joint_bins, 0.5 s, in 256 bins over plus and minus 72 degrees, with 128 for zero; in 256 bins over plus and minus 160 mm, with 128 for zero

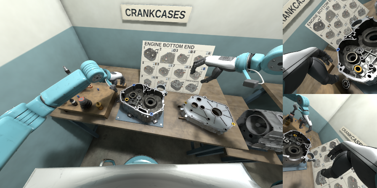R joints 64 82 -54 122 90 -41 -2, 473 -277 303, 22 19 -96, 74 60 29, 46, tips 15 16 124, 21 77 125, 4 77 125. L joints 56 36 -55 105 42 -72 28, 538 129 164, 2 1 -100, -89 45 -2, 48, tips 15 -15 124, 24 -79 125, 6 -79 125. Torso joints 316. Base. Camera 140 -1 604, 61 -1 -79, -2 -100 0

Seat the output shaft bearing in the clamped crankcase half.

128 128 128 128 128 128 128 123 128 128 128 128 128 128 128 128 128 116 130 127 122 115 139 135 133 128 128 128 128 128 128 128 128 128 128 128 128 128
